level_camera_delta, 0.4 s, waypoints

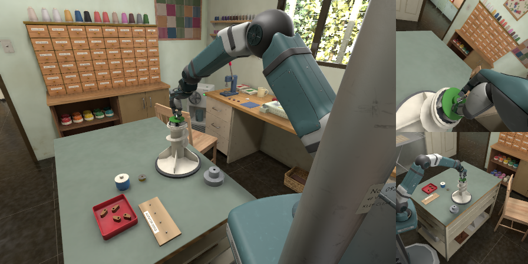R -91 362 851, 0 100 0, -54 0 84, 9, tips 15 29 124, 15 62 125, 7 44 64. Base. Camera 635, 1 46 89, 100 -2 0

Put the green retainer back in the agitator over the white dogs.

R500509500499500500498t500499500i500499500m500500500 B500500500
